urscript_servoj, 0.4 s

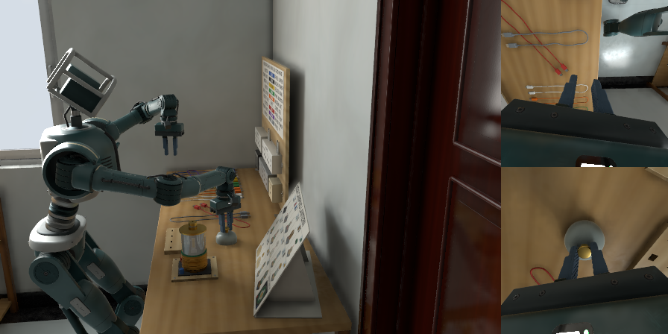R joints 79 14 -89 68 -99 85 111, 544 -58 54, 0 0 -100, -84 -54 0, 22. L joints 108 60 -80 124 112 -105 142, 340 231 281, 0 0 -100, -97 26 0, 27. Torso joints 373. Base. Camera 440 -1783 805, 11 95 -29, 99 -12 -1
servoj([1.3865, 0.2503, -1.5498, 1.1808, -1.7292, 1.4785, 1.9401]) # right
rq_move(204) # right
servoj([1.8781, 1.0502, -1.4035, 2.1594, 1.9498, -1.8412, 2.4832]) # left
rq_move(193) # left
set_torso([0.373])
set_base([0.000, 0.000, 0.0000])

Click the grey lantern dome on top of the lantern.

servoj([1.4430, 0.2874, -1.5209, 1.2447, -1.6934, 1.5423, 1.9600]) # right
rq_move(226) # right
set_base([0.000, 0.000, -0.0001])
